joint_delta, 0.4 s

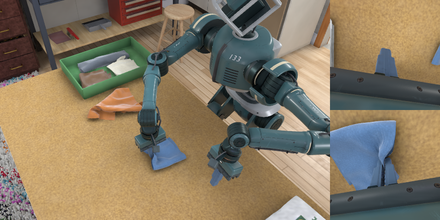R joints 84 -11 -90 46 -92 89 -33, 513 94 19, -6 0 -100, 100 0 -6, 4. L joints 114 80 -108 116 -92 80 36, 427 372 119, 27 -1 -96, 0 -100 1, 0. Torso joints 281. Base. Camera 871 787 999, -37 -62 -69, -86 51 1

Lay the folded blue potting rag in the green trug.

R512517501543500507531498 L501500500500500501500504 B500500500
